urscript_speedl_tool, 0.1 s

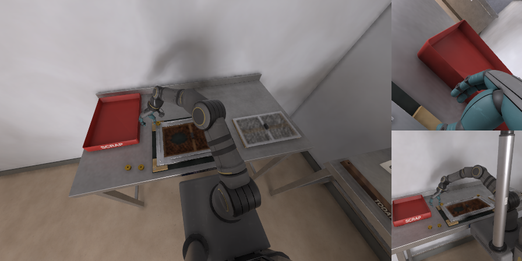R -266 591 474, 1 100 0, -99 1 -14, 44, tips 13 13 104, 20 69 105, 6 70 105. Base. Head -12 54. Camera 630, 0 81 58, 100 0 0

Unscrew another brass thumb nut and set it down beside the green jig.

speedl(in_tool([0.029, -0.056, 0.002, 0.00, 0.00, 0.00]), a=5)
rq_move(123)
set_thumb([0.000, 0.000, 0.000])
set_index([0.000, 0.000, 0.000])
set_middle([0.000, 0.000, 0.000])
set_base([0.000, 0.000, 0.00])
set_head([0.00, 0.00])
